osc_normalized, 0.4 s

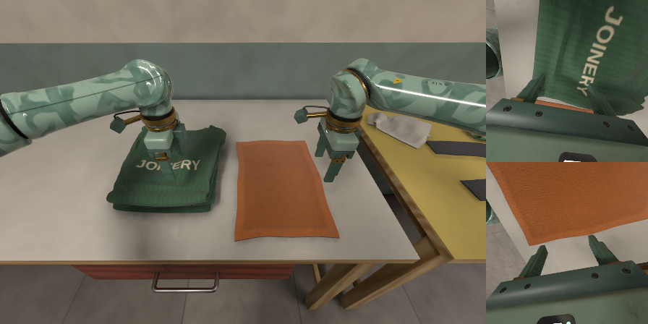R 548 -210 922, -1 0 -100, 100 -1 -1, 80. L 552 176 923, -1 0 -100, 100 2 -1, 80. Base. Head 0 45. Camera 179 -1 1301, 71 0 -71, 0 -100 0

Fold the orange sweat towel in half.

[0.000, 0.000, 0.000, 0.000, 0.000, 0.000, -0.45, 0.000, 0.000, 0.000, 0.000, 0.000, 0.000, -0.45, -0.166, -0.461, 0.000, 0.000, 0.000]
